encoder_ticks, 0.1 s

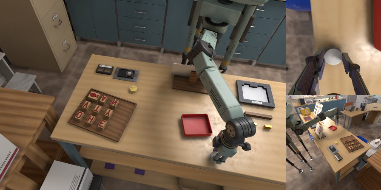R joints 2 113 -114 52 -58 87 -64, 846 246 38, 0 0 -100, -95 -30 0, 38. Torso joints 596. Base. Camera 1273 101 873, -53 -27 -80, -48 88 2
2072,3335,753,2635,1392,3042,1322,38,596,0,0,2048

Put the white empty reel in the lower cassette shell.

2121,3354,820,2667,1366,3084,1329,0,596,0,0,2048
